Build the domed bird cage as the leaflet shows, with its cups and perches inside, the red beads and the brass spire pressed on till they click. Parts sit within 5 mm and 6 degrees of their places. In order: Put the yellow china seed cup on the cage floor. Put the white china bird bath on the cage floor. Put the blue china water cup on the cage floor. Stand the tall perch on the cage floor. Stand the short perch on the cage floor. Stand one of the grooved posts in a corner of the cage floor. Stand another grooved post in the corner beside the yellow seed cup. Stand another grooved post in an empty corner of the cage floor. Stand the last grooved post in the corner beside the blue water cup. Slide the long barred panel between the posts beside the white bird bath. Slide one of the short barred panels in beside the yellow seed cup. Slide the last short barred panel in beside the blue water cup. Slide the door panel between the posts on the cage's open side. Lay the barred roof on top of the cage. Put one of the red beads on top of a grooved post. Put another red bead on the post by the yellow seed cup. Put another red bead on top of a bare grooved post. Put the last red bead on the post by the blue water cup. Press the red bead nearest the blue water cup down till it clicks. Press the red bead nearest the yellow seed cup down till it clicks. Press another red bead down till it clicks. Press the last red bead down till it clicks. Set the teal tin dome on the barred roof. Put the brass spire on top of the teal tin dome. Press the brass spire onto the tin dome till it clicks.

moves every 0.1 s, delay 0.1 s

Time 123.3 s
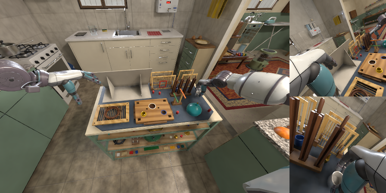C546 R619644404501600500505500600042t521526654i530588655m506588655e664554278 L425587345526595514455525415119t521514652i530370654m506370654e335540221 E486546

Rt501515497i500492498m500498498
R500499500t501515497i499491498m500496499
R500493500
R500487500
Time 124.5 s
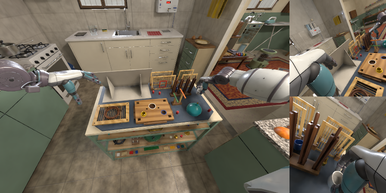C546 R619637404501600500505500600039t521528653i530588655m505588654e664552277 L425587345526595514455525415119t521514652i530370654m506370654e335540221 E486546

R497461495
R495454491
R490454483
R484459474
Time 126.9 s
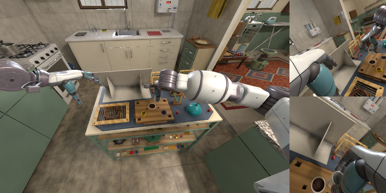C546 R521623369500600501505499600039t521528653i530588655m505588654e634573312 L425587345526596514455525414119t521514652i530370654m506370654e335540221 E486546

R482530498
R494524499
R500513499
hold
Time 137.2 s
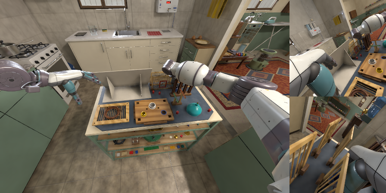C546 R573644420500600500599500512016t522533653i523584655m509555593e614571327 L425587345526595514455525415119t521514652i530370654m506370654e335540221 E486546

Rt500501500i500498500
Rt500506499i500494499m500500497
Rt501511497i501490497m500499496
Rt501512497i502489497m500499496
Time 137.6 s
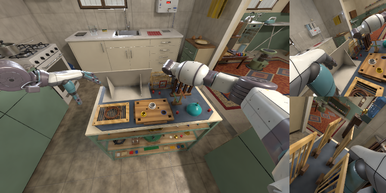C546 R573644420500600500599500512014t521534653i523582655m509555591e614571327 L425587345526595514455525415119t521514652i530370654m506370654e335540221 E486546

R500497500t501513497i502487497m500500496
R500490500t501513497m500500496
R500485500m500500496e503491501
R500486500m500500496
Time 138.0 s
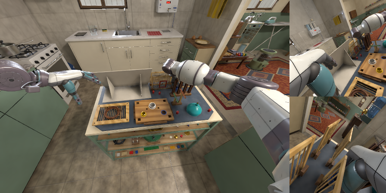C546 R573641420500600500599500512012t521535653i523581655m509554586e615570326 L425587345526595514455525415119t521514652i530370654m506370654e335540221 E486546

R500490500
R500495500m500500496
hold
hold
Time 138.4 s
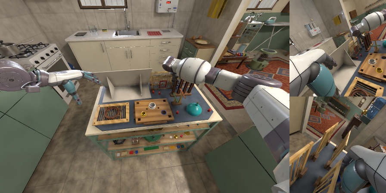C546 R573638420500600500599500512013t521535653i523581655m509554581e616568327 L425587345526595514455525415119t521514652i530370654m506370654e335540221 E486546

Rm500501498
R500498500
R500488500
R500476500500499500500
R499462498500497500500
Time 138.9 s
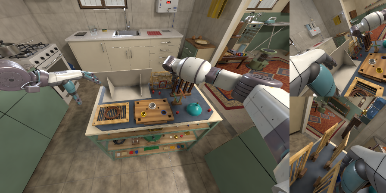C546 R573636420500600500599500512013t521535653i523581655m509555579e616567327 L425587345526595514455525415119t521514652i530370654m506370654e335540221 E486546

R498452497499493500500e510478499
R495446496500489500500t502514497i502486496m500501500e513474498
R493446493500487500500e514476496
R491448489500485500500e515478494
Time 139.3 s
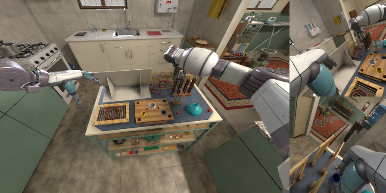C546 R572616419500600500598500522013t521535653i523581655m509555579e620559326 L425587345526595514455525415119t521514652i530370654m506370654e335540221 E486546

R487448486500483500500e515478493
R482454480499483500500e513481493
R477461474499483500500e512485493
R474472466500482500500e513490491
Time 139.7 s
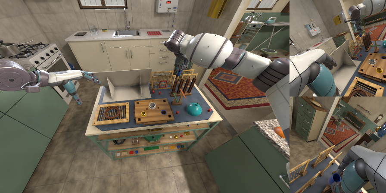C546 R566595412500600500589500545013t522535653i523581655m509556579e627550323 L425587345526595514455525415119t521514652i530370654m506370654e335540221 E486546

R473487459499481500500e515496489
R475501455499481501500e517500486
R477513454499482501500e517504485
R478520455499482501500e516506485
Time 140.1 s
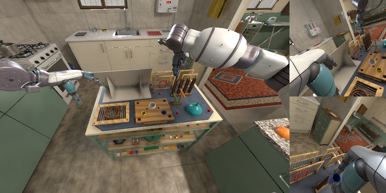C546 R555587396501600501573499568013t522535653i523581655m509556579e633547318 L425587345526595514455525415119t521514652i530370654m506370654e335540221 E486546

R480526456499482500500e514508486
R480529456499482500500e514509486
R481530457499482501500e512509486
R482532458499482501500e512509486
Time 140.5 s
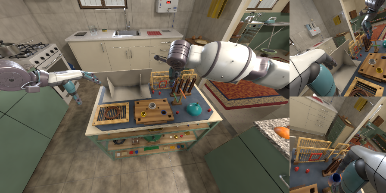C546 R546597377501600502552498585013t522535653i523581655m509556579e639550312 L425587345526595514455525415119t521514652i530370654m506370654e335540221 E486546

R483535460499483501500
R485541465499484501500
R489546472499485501500
R493549482499487500500e508514489
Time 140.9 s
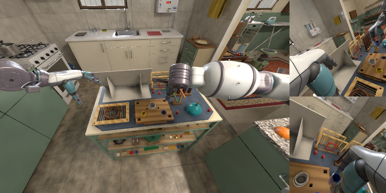C546 R539612360501600502529498596013t522535653i523581655m509556579e644556307 L425587345526595514455525415119t521514652i530370654m506370654e335540221 E486546

R496549490500490501500e505513491
R498540496500494501500e502511494
R500528499
R500514501
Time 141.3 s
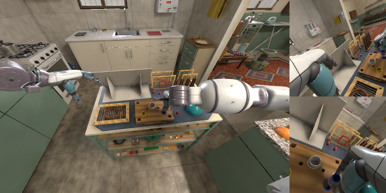C546 R536631354501600501514499599013t522535653i523581655m509556579e645561304 L425587345526596514455525415119t521514652i530370654m506370654e335540221 E486546

hold
R500500500
hold
hold
R500503500
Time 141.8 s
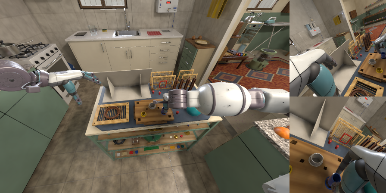C546 R537635354500600501514499599013t522535653i523581655m509556579e645563303 L425587345526595514455525415119t521514652i530370654m506370654e335540221 E486546

R500507499
R500509499
R500508499
R500505500
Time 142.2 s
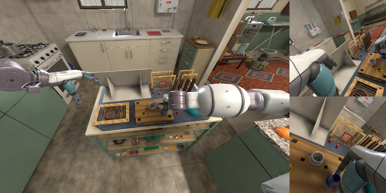C546 R537638354500600501514499599013t522535653i523581655m509556579e645564303 L425587345526595514455525415119t521514652i530370654m506370654e335540221 E486546

hold
hold
hold
R500507500
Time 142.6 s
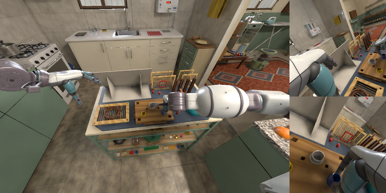C546 R537639354500600501514499599013t522535653i523581655m509556579e645565303 L425587345526595514455525415119t521514652i530370654m506370654e335540221 E486546

R500512500500500499500
R500510499
hold
hold
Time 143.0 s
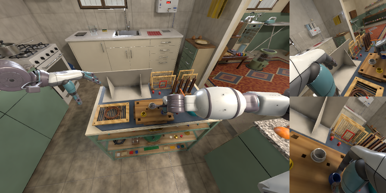C546 R537642354501600501514499599013t522535653i523581655m509556579e644566303 L425587345526596514455525415119t521514652i530370654m506370654e335540221 E486546

R500500500
Rt502511498i502490498
Rt501504499i501497499
Rt500499500i500501500
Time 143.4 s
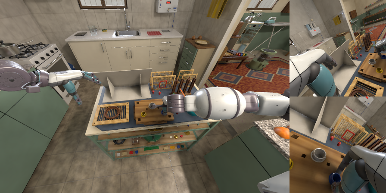C546 R537642354501600501514499599014t522534653i523581655m509556579e644566303 L425587345526595514455525415119t521514652i530370654m506370654e335540221 E486546

hold
Rt500499500
Rt500499500i499500500
Rt500497500i499503500
Rt500494500i499506500m500499504
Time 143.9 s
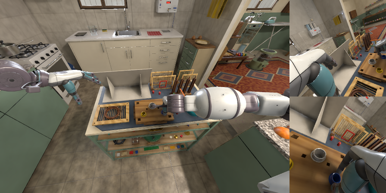C546 R537642354501600501514499599017t522532653i523583655m509556579e644566303 L425587345526595514455525415119t521514652i530370654m506370654e335540221 E486546

Rt500495500m500500507
Rt500498500m500500507
Rm500500507
Rm500500503
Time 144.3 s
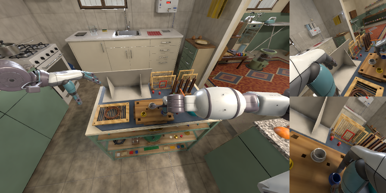C546 R537642354501600501514499599024t521527653i522589655m509556586e644566303 L425587345526595514455525415119t521514652i530370654m506370654e335540221 E486546

Rm500500503
Rm500500503
hold
hold
R500495500m500499502
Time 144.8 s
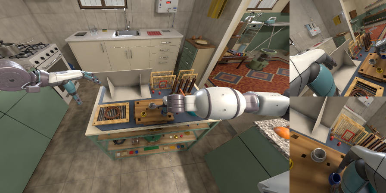C546 R537642354501600501514499599024t521528653i522589655m509555591e644566303 L425587345526595514455525415119t521514652i530370654m506370654e335540221 E486546

R500490500
R500488500
R500490500
hold
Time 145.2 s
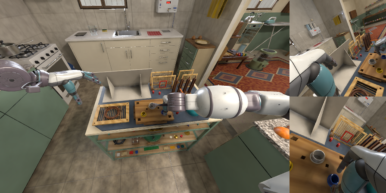C546 R537639354501600501514499599023t521528653i522589655m509554593e645565303 L425587345526595514455525415119t521514652i530370654m506370654e335540221 E486546

hold
hold
Rt500499500i500502500m500500501
Rt500490502i501512502m499501510
Rt500476502i502523502m497516540
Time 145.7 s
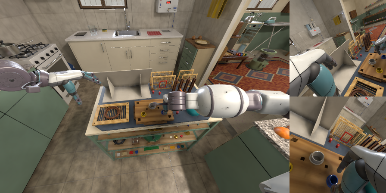C546 R537638354501600501514499599024t521528653i522589655m509554593e645565303 L425587345526595514455525415119t521514652i530370654m506370654e335540221 E486546

Rt500466499i506532499m496550556
Rt500470497i507526497m498565546
Ri505516497m500551519
R500499500t500492498m501530502
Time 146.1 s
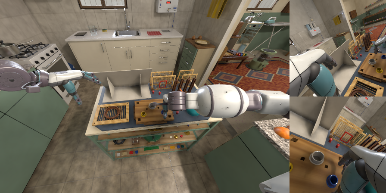C546 R537638354501600501514499599097t521494654i528623655m505599652e645565303 L425587345526595514455525415119t521514652i530370654m506370654e335540221 E486546

Rm500514499
hold
hold
hold
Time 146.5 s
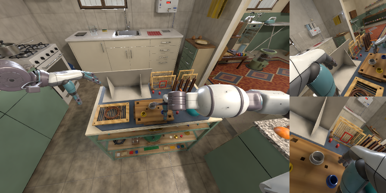C546 R537638354501600501514499599119t521486652i529628654m506630655e645565303 L425587345526595514455525415119t521514652i530370654m506370654e335540221 E486546

hold
R500490500500496500500t500508502i500497501m500497500e503491499
R501480501500492500500t500511502i500494501m500494500
R503475502500487501500t500513501i500491500m500491500
R505475502500484501500t500511500i500491500m500490500
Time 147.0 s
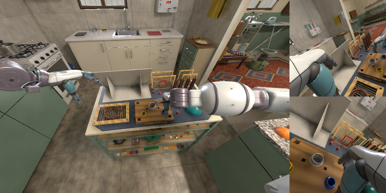C546 R537632354501600501506499600108t521495654i529622655m506625655e647561302 L425587345526595514455525415119t521514652i530370654m506370654e335540221 E486546

R506476502500482500500t500509499i501491499m500489500
R507477503499482500500t500509500i501491500m500489500
R508479505499482501500t500510500i500490500m500489500
R509480506499482501500t500511500i500490500m500490500
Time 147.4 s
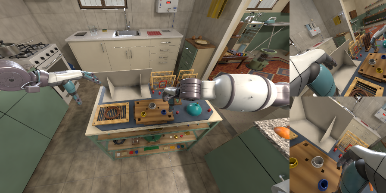C546 R539622355501600501479499598082t521508653i530610655m506611655e654554295 L425587345526595514455525415119t521514652i530370654m506370654e335540221 E486546

R510482505499482501500t500510500i500489500m500490500
R511483506500482501500t500509500i500489500m500489500
R512484506500482501500t500509500i500489500m500489500
R513485506499482500500t500509500i500490500m500489500
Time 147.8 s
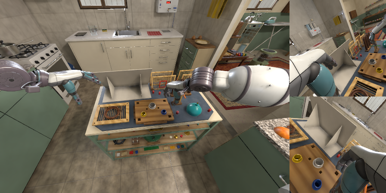C546 R544614358501600501453499588056t521520653i530596655m506597655e660548286 L425587345526595514455525415119t521514652i530370654m506370654e335540221 E486546

R513485508499483500500t500509500i500490500m500489500
R513486508500483501500t500509500i500494500m500489500
R514487508500482501500t500508500i500494500m500495500
R514488509500482500500t500503500i500495500m500495500
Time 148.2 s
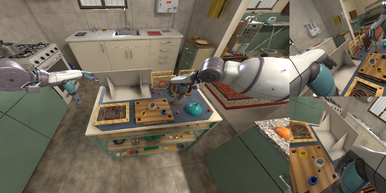C546 R549608361500600501431499573032t521531653i530585655m506583655e663545280 L425587345526595514455525415119t521514652i530370654m506370654e335540221 E486546

R514489510499482500500t500499500i500498500m500499500
R514490510499482500500t500504499i500496499m500497499
R515491511500482500500t500501500i500499500m500499500e499497502
R515493512500482500500t500502500i500498500m500499500e498496505
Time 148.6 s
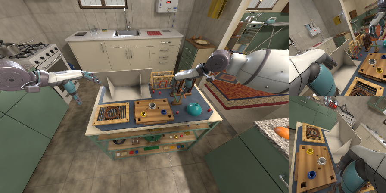C546 R555603365500600501414500552025t521535653i530580654m506580654e664543279 L425587345526595514455525415119t521514652i530370654m506370654e335540221 E486546

R516495513499482500500t500506499i500496499m500498500
R516497514499482500500t500501500i500501500m500501500
R516498516500482500500i500502500m500501500
R516501516500482499500m500501500
